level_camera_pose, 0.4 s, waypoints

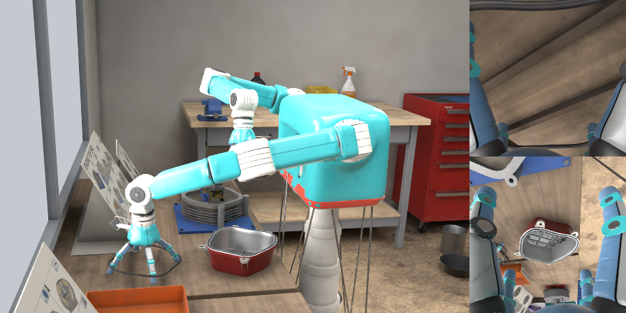R 36 443 1464, 1 97 -25, 71 -18 -68, 126, tips 0 -73 124, 73 0 123, 0 73 123, -72 0 123. L -216 634 1198, 1 100 0, -41 1 91, 126, tips 0 96 107, 89 0 114, 0 -87 115, -87 0 114. Base. Camera 1469, 1 26 96, 100 -3 0
R509611616501597475571482432126t500500500i500500500m500500500r500500500 L446659549501600500459501591126t500500500i500500500m500500500r500500500 B500500500

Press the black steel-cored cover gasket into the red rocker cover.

L448634550501600499476501597126
